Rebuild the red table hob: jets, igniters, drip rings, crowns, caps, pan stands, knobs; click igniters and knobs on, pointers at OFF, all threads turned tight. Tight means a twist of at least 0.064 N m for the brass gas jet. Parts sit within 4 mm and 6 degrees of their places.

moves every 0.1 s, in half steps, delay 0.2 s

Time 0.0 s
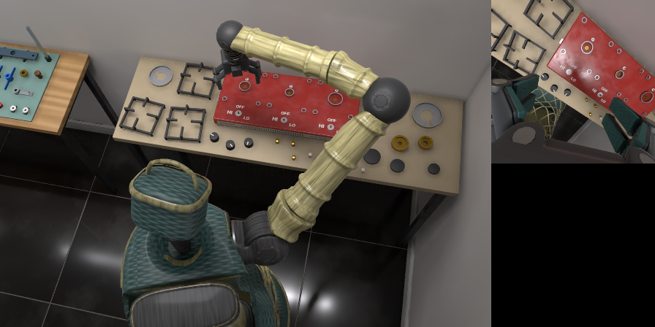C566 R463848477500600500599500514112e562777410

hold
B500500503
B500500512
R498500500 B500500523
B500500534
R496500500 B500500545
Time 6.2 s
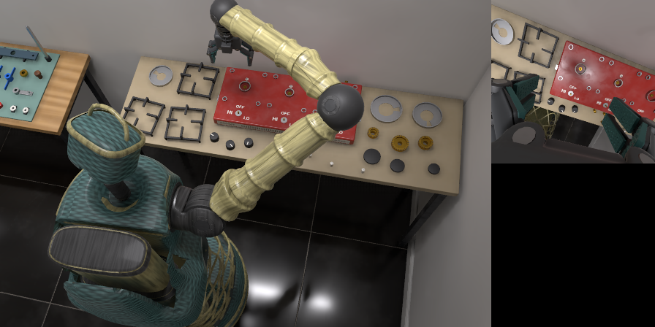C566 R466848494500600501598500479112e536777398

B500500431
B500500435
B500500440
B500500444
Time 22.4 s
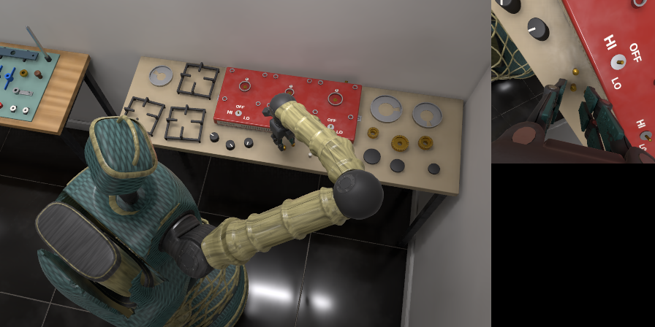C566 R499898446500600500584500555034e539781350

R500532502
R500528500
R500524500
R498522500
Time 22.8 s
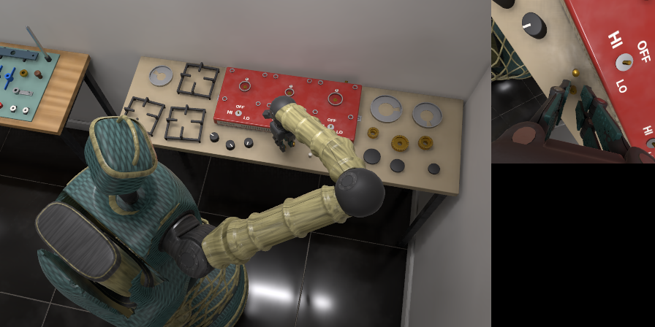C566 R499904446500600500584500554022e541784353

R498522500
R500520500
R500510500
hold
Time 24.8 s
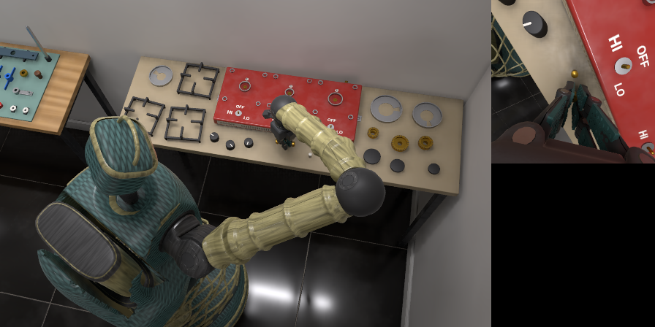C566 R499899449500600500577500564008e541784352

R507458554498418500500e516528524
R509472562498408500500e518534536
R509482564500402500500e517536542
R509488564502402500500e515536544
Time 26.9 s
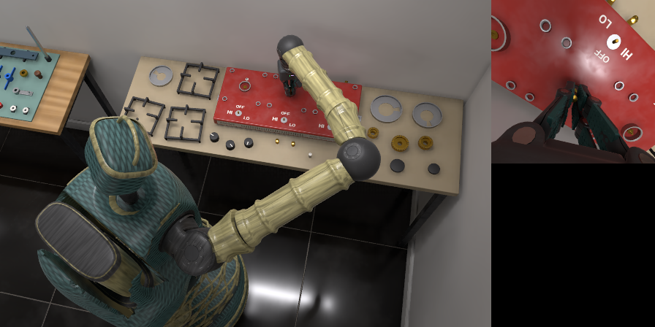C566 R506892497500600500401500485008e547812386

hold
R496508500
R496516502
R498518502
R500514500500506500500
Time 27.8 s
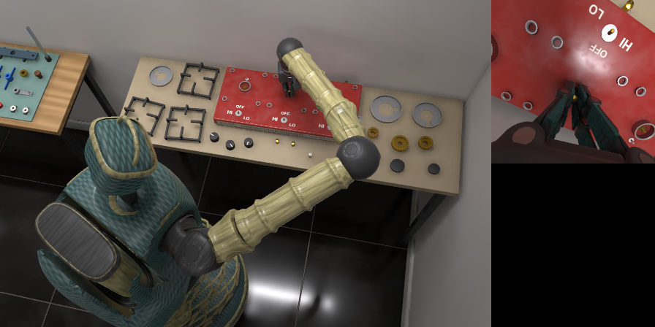C566 R506896497500600500402500518008e546811387

R500504500500604498500
R500504500500604498500e482468506
R500504500500606500500
R500504500500604500500e480468506
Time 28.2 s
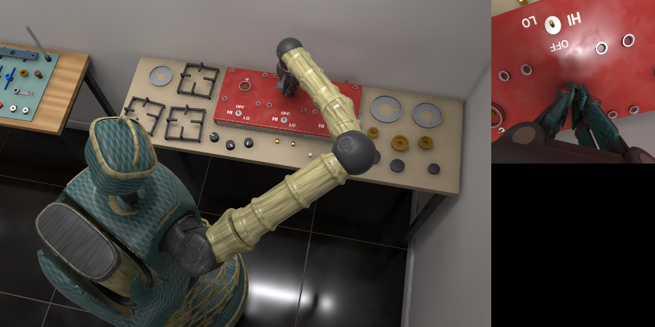C566 R506896497500600500444500583008e543804388

R500504500498604500500
R500504500498604500500e474462508
R500504500500606498500e474462508
R500504500500608498500
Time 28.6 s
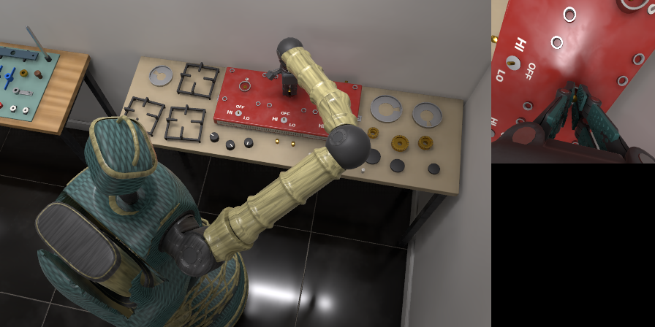C566 R506896497499600500520500598008e537796390

R502502500498608500500e464456512
R502502500498608500500e462458514
R502502500500610498500
R502502500500610498500e452454515
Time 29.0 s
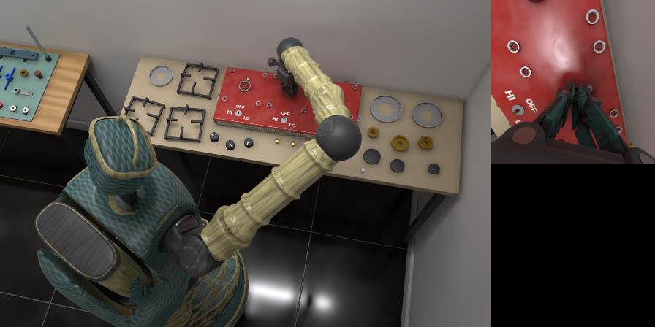C566 R506896497499600500585501552008e530787392

R502502498498608498500
R504502498498608498500e446454519
R504502498500610498500
R504502498500610498500
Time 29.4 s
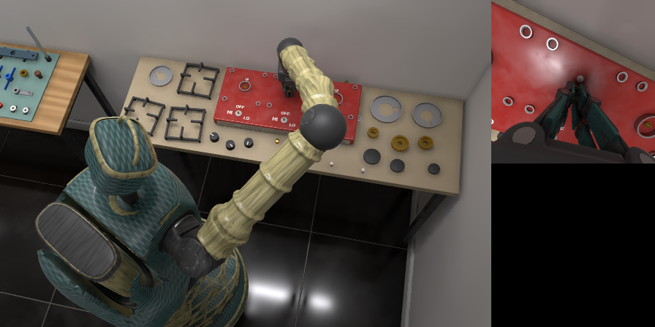C566 R506896497499600500596501471008e519777395

R504500498498610498500e432458527
R504500498498608498500
R504500498498608498500
R504500498498608498500e420466533
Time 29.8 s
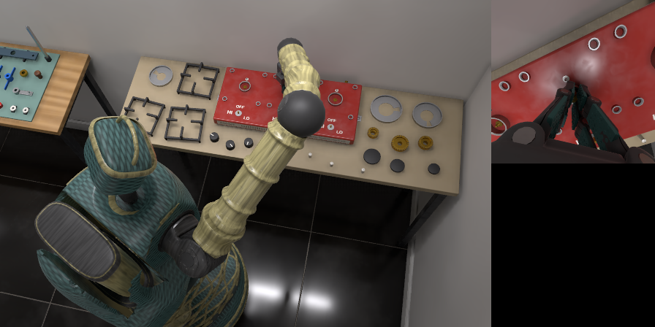C566 R506896497499600500543501410008e505768401

R504500498498610498500
R504500498498610498500e416476535
R504498498498608498500
R506498498498608498500e414484535
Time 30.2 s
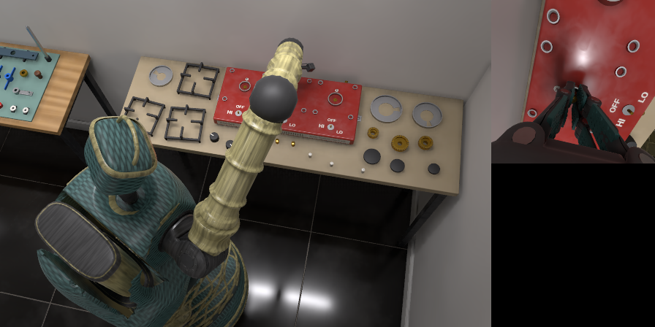C566 R505896497499600500461500408008e488762408

R504498498498608496500
R504496498498606496500e412492537
R504494498498600498500
R504492498500594498500e426500531
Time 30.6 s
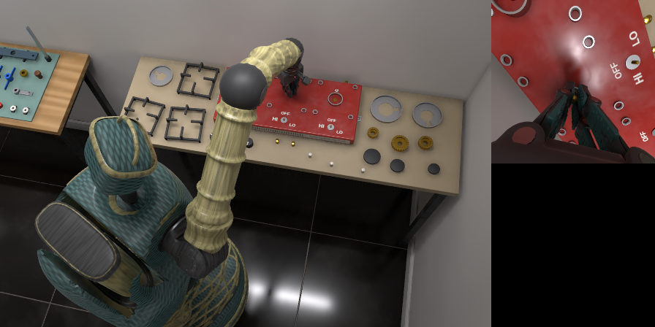C566 R505897498499600500406499466008e470759415

R504490498500580496500e454500515
R504490498498544496500e484500504
R506490498498514498500
hold
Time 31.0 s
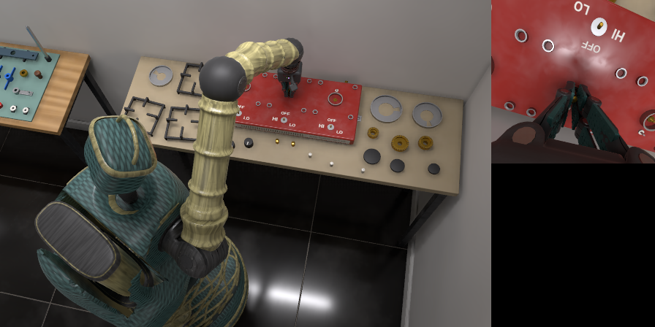C566 R505897498499600500402499521008e462760419

hold
R500498498500500500500
hold
hold
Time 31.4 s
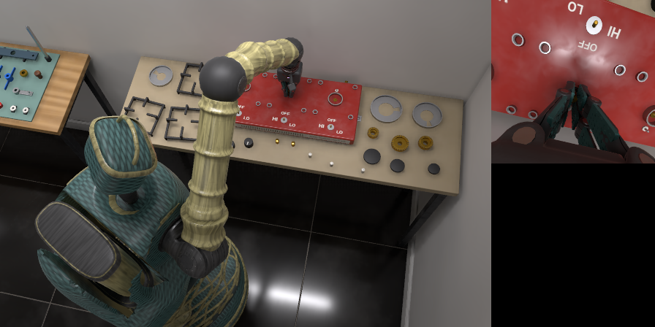C566 R505897498499600500403499523008e462760419

hold
R500500500500500500500
hold
hold
hold
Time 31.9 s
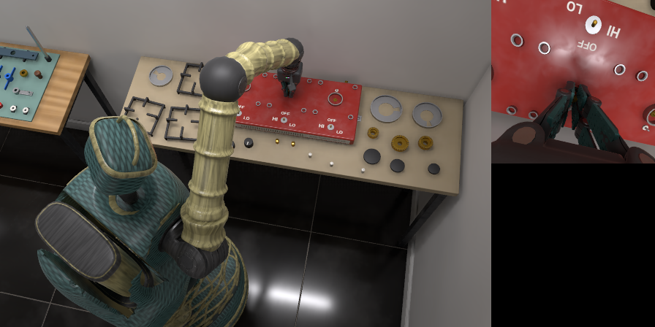C566 R505897498499600500403499523008e462760419

R500500500500500500518
hold
hold
hold
R500498500500496500500
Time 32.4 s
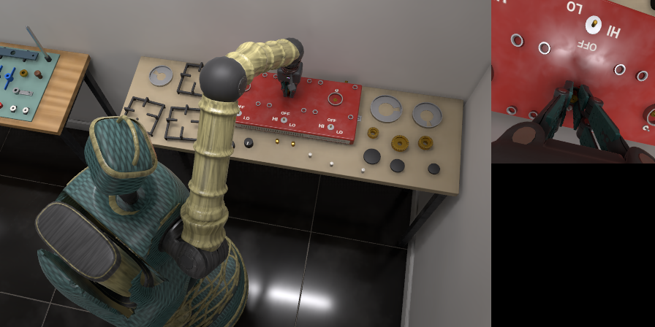C566 R505897498499600500403499523026e462760419

R502496498500458498500
R504492498500416498500e556492471
R504494498500396500500e578496463
R502498500500392500500e585504461
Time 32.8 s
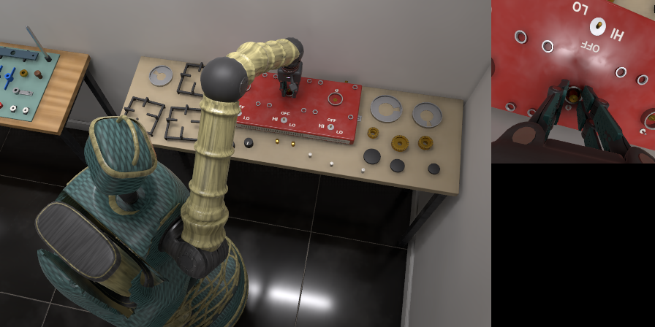C566 R506896497500600500400500501026e468759416

R498502500500392500500
R498500500498392500500e582514465
R500498500498394500500
R500500500500394502500
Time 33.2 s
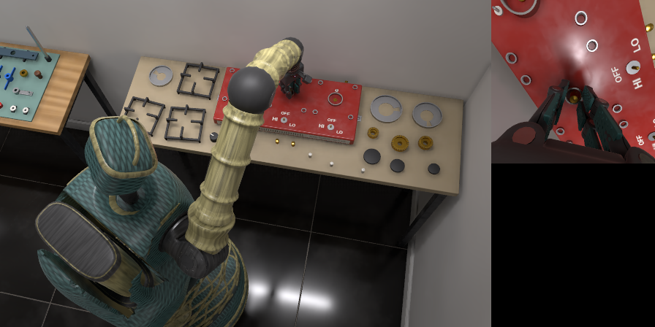C566 R506896497500600500432500427026e486761408

R498502500500392502500e582530467
R498500500500392500500
R500502500500392500500e576538471
R498500502500392502500
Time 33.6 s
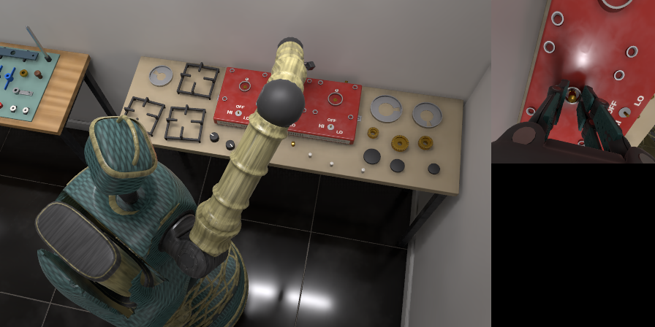C566 R506896497500600500508500400026e503766401

R500500500500394502500e570544477
R500502500500392500500
R498502500500392500500e558546481
R498500500500392500500
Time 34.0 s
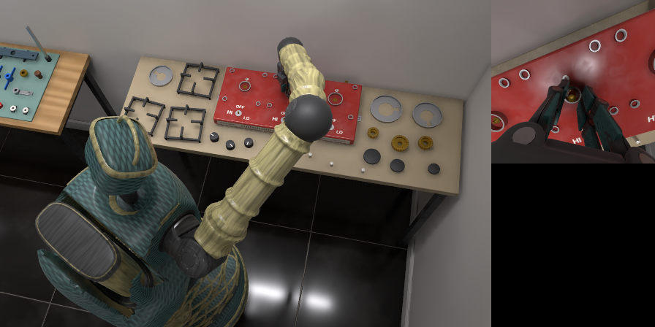C566 R506895497500600500579500438026e518776396

R500500500500392500500e552548483
R498500500500392500500
R498500500500392500500e544548489
R498500500498392500500
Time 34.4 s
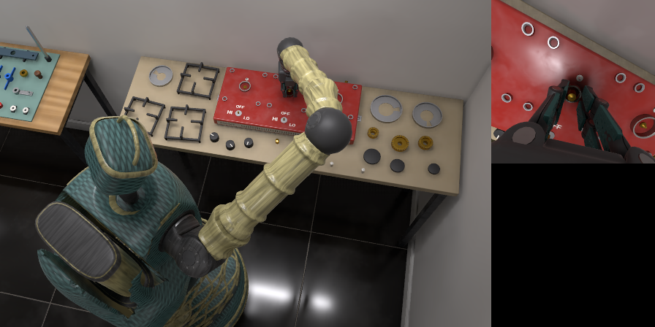C566 R506895497500600500599500517026e529786392

R500502500498392500500e536546490
R498502502500392502500
R498500500500394502500e530542490
R498500500500396500500
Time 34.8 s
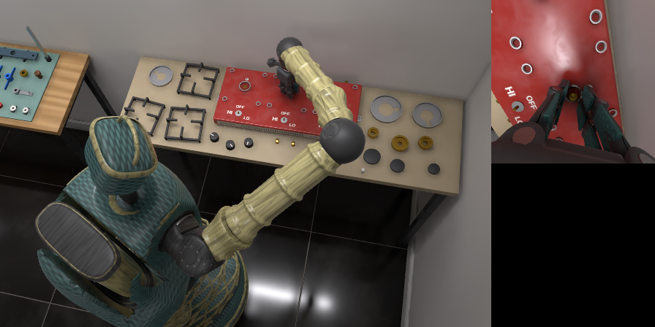C566 R506896497500600500554500584026e537796390

R498500500500398500500e524538494
R498500502500398500500
R500502500500398500500e520536494
R500500500500396500500
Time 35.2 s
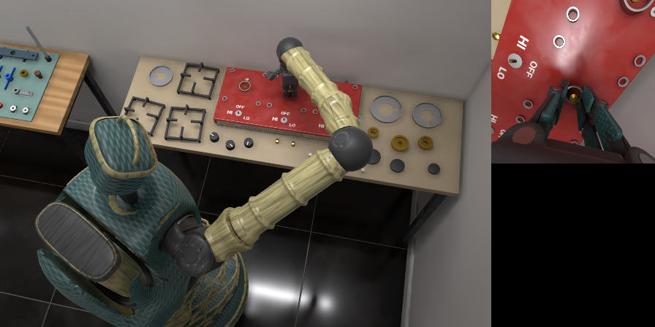C566 R506895497500600500477500597026e542804388

R498500500500396502500e518536496
R498498500500398500500
R500500500500398500500e514530498
R500500500500398500500
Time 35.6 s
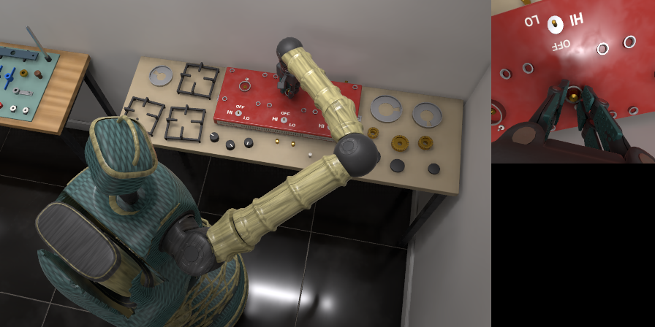C566 R506896497500600500415500552026e546811387

R498502500500414500482e510526500
R498500500500454500500
hold
hold
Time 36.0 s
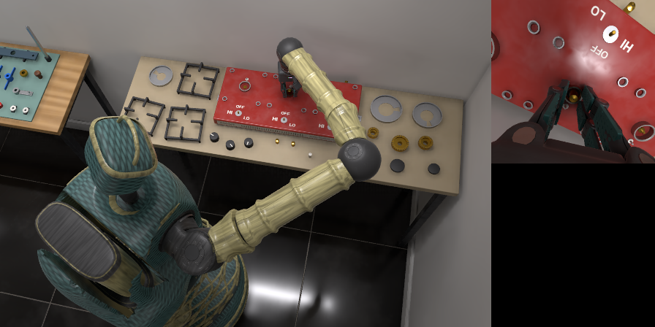C566 R506896497500600500401500487016e548816387

R500498500500516500500
R500498500500556500497
R500498500500590500500e490476502
R500498500500602500500
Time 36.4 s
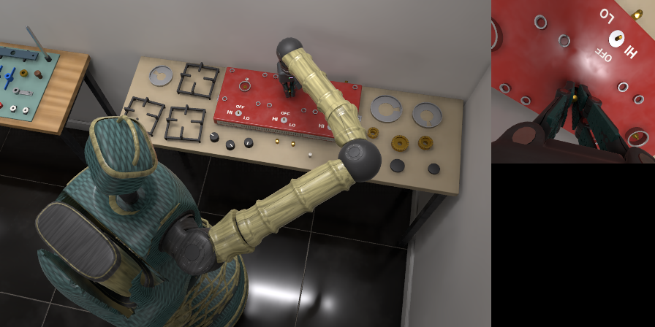C566 R506896497500600500400500496008e548814387

R500498500500604500500e486470504
R500498500498602498500
R500498500498602498500e482466504
R500498500500604500500
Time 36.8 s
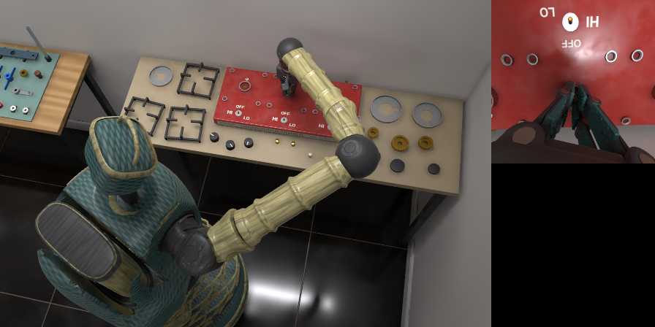C566 R506896497500600500426500567008e545808388

R500498500500604500500e482468504
R500498500500604498500
R500498500500602498500e476462506
R500498500498604498500
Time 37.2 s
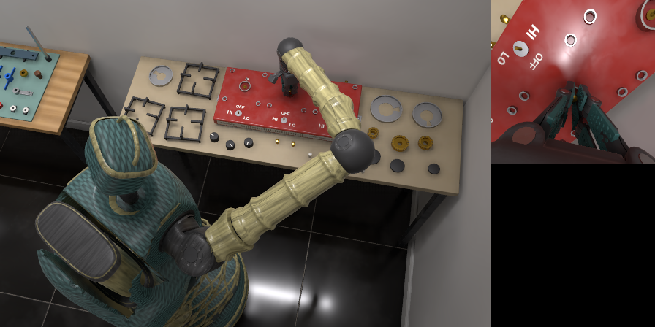C566 R506896497499600500496500600008e540800389

R500498500498606498500e472460510
R500498500500608498500
R500498500500608498500e464456510
R500498500500608498500
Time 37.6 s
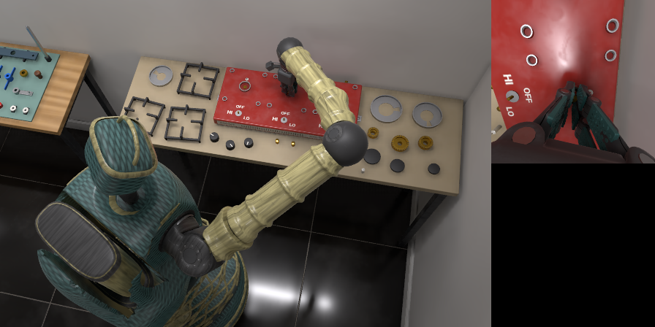C566 R506896497500600500569500572008e534792391

R500498500500608498500e458454511
R500498500500610498500
R500498500500608500500
R500498500500608498500e446454517
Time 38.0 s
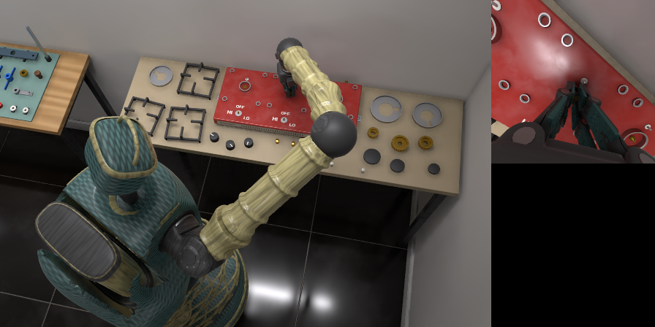C566 R506896497500600500600500497008e525782393

R500496500498608498500
R500496500498608500500
R500496500500608498500e432456523
R500496500500608498500
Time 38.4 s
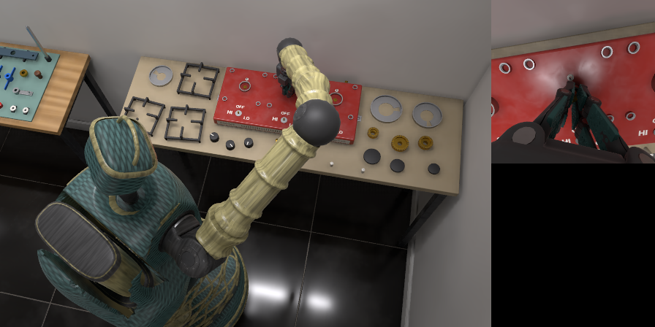C566 R506896497499600500565500424008e512772398

R500496500500608498500e426462529
R500496500498608498500
R500496498498606498500
R500496498500608498500e416472531
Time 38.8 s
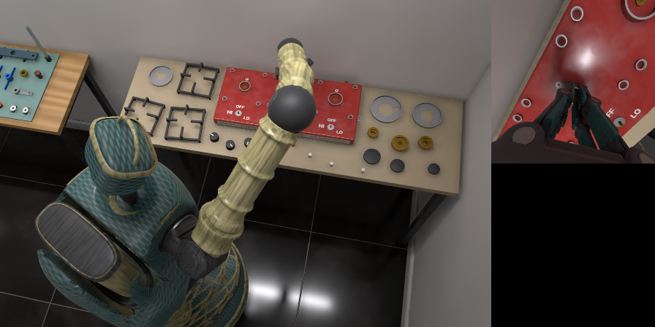C566 R506896497499600500488500401007e497764404

R500496498500608498500
R500494498498608498500e414484535
R500494500498608498500
R500494498500606498500e414492537
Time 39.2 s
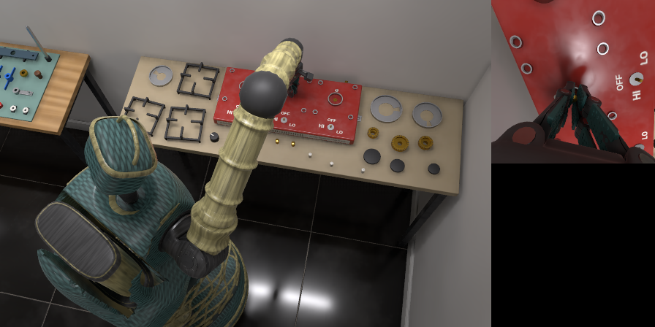C566 R505897497499600500418499442007e479760411

R500494498500604498500
R500494500498570498500e440500525
R500494500498526498500
hold
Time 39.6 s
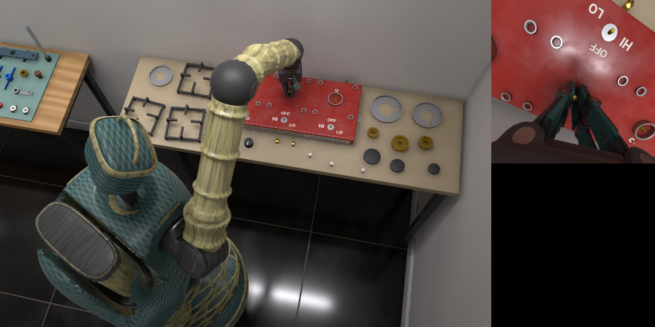C566 R505897498499600500401499516007e464759418

R500494498500500498500
hold
R500498500500500500500
hold
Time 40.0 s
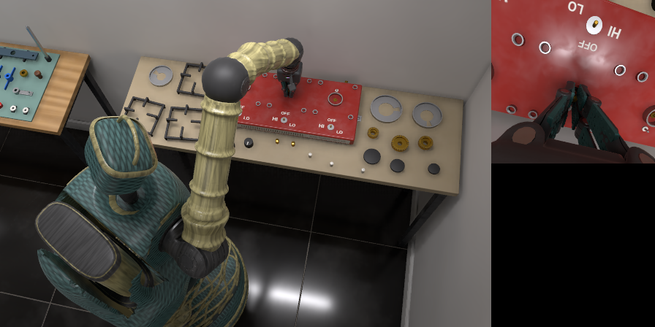C566 R505897498499600500403499522007e463759418

hold
hold
R500500500500500500500
hold
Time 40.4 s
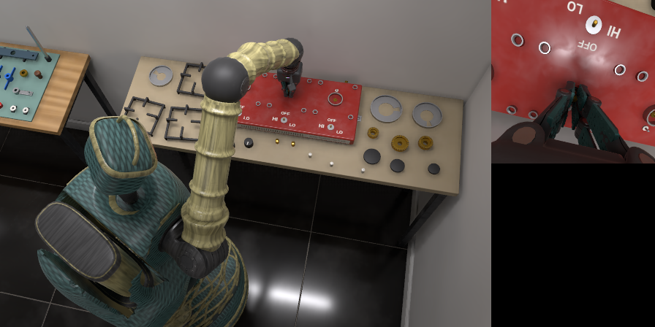C566 R505897498499600500403499523007e463759418

hold
hold
hold
R500500500500498500518
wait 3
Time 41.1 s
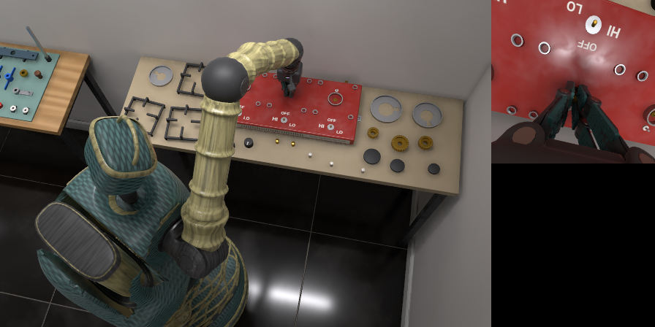C566 R506897498499600500403499523022e463760418

R498498500500478498500
R500496498498434498500
R500496498498402500500e572498465
R502498500500394502500
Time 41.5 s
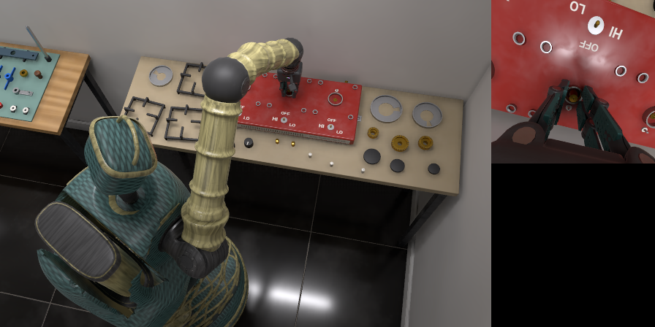C566 R505896498500600500400500509026e467759417

R502500500500394502500e584508463
R498500500500392500500
R498500500500392500500e582518465
R500500500500394500500
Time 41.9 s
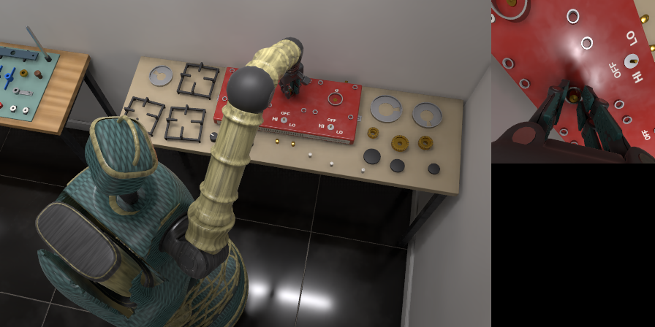C566 R506896497500600500425500434026e485761409

R500502500500394502500e582528469
R498500500498394502500
R500500500498394500500e576536471
R500500500500394500500
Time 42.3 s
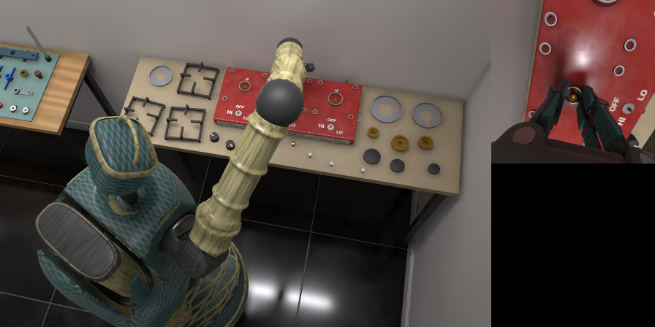C566 R506896497500600500498500400026e502766402

R500500500500394502500e568542473
R498500500500394502500
R498500500500394500500e560546479
R498500500500392500500
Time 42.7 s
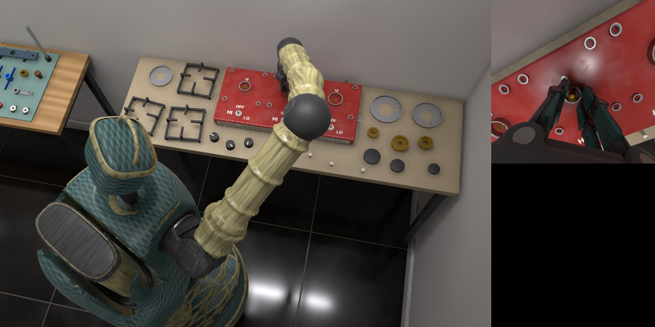C566 R506896497500600500572500431026e517775396

R500502500500394500500e552546483
R500502500500394500500
R500500500500392502500e544546487
R498500500500392502500e542548487
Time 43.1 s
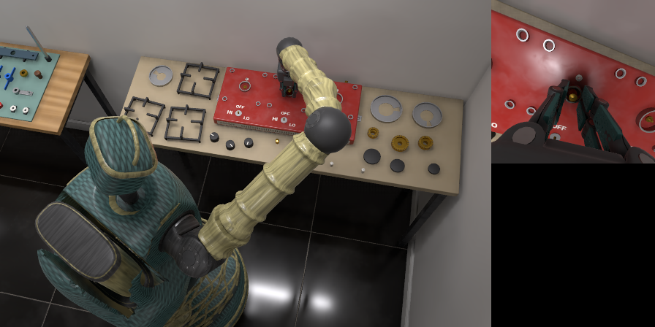C566 R506896497500600500600500506026e529785392

R500500500500394500500
R498500500500394500500e532544492
R498498500500394500500
R500502500500394500500e528542494
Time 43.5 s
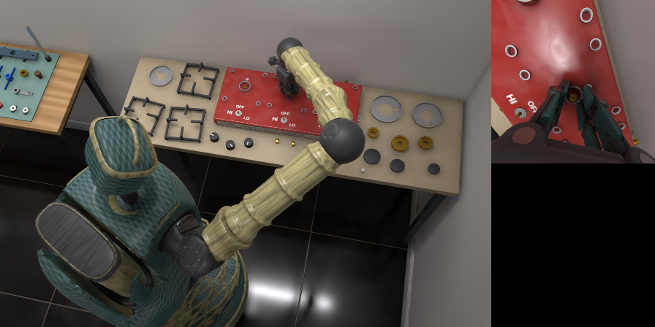C566 R506896497500600500563500577026e537795390

R500500500500394500500
R498500500500394500500e522538496
R498500500500396500500
R500500500500398500500e518534496
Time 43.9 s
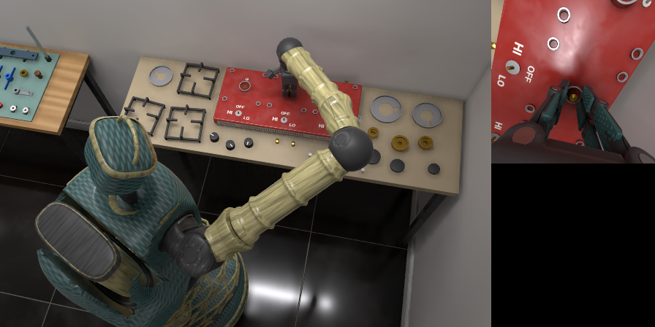C566 R506896497500600500487500599026e542804388

R500500500500398500500
R500500500500398500500e514532498
R498500500500398500500
R500500500500398500500e514530496
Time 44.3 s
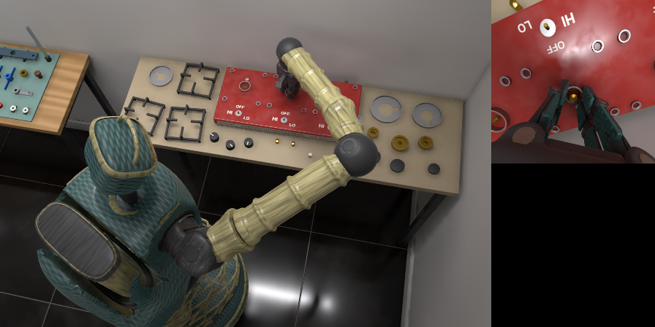C566 R506896497500600500421500561026e546811387

R498500500498406500482
R500500502498442500500
R500500502500480500500
hold
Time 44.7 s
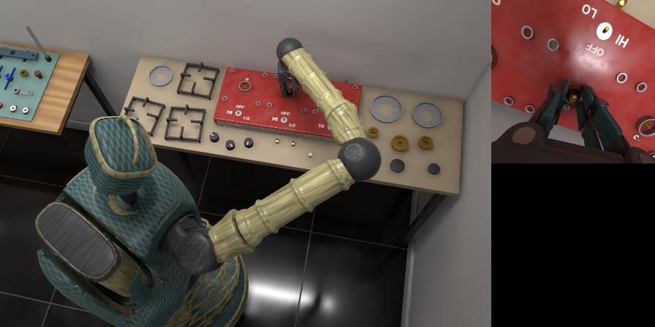C566 R506896497500600500400500494021e548815387

R500500500500508500500
R500500500500544500500e498496500
R500500500500584500497
R500500500500602500500e488474504
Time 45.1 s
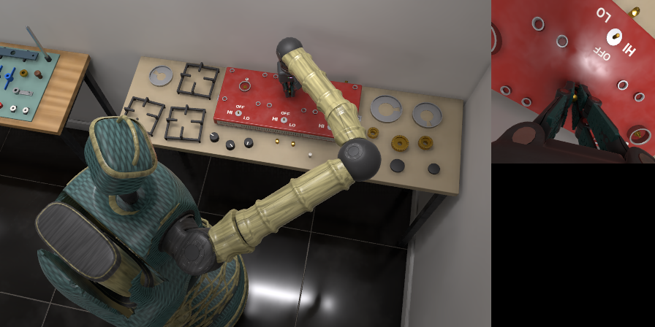C566 R506896497500600500400500497008e548815387

R500500500500606500500
R500500500500606500500e486470502
R500500500500604498500
R500500500500604498500e482466504
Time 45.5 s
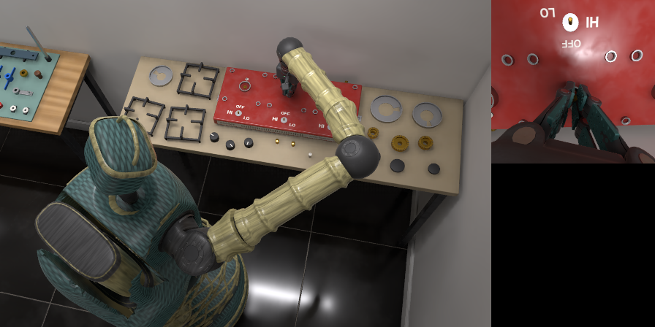C566 R506896497499600500426499567008e545809388

R500500500500604500500
R500500500500604500500e480466506
R500500500498604498500
R500500500498604498500e476464508
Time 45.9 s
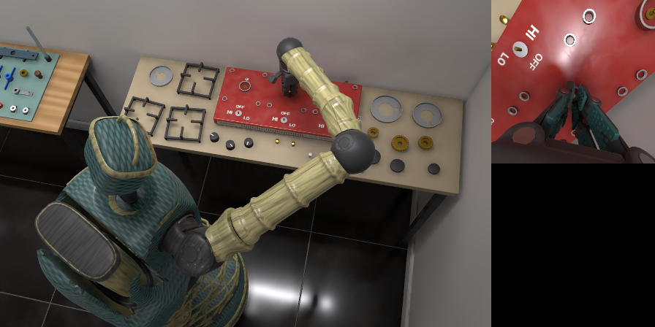C566 R506896497499600501497499600008e541801389

R500500500500604500500
R500500500500606500500e470460508
R500498500500608498500
R500498500498610498500e462454512
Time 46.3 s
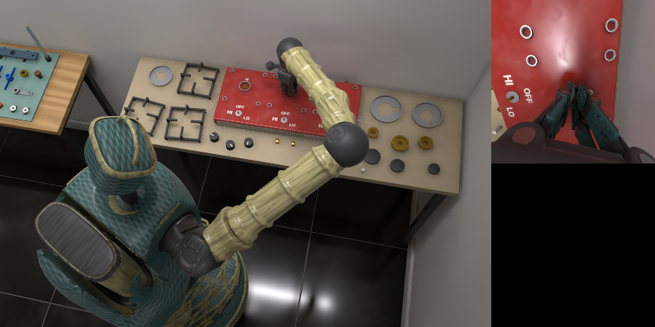C566 R506896497499600500570500572007e535793390

R500498500498610498500
R500498500500610498500e454452515
R500498500500608498500
R500498500500608500500e446452517
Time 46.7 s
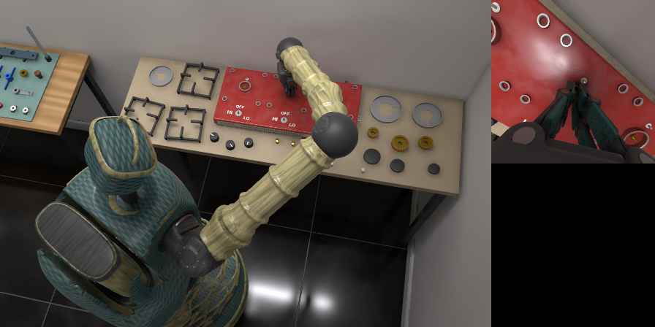C566 R506896497500600500600500496007e526783393

R500498498500610498500
R500498498498610498500e436454523
R500498500498610498500
R500498500500610498500e428460527
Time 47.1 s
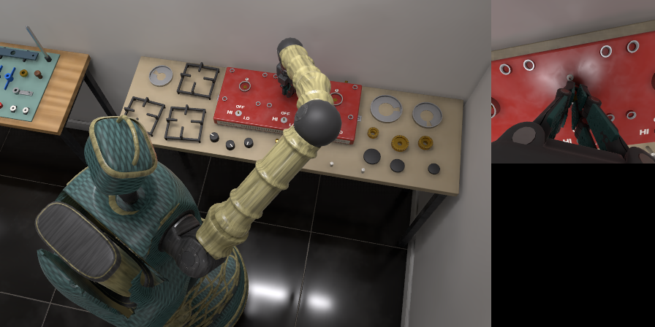C566 R506896497500600500563501423007e513772398

R500498500500608498500
R500498498500608498500
R500496498498610498500e418468533
R500496498498610498500
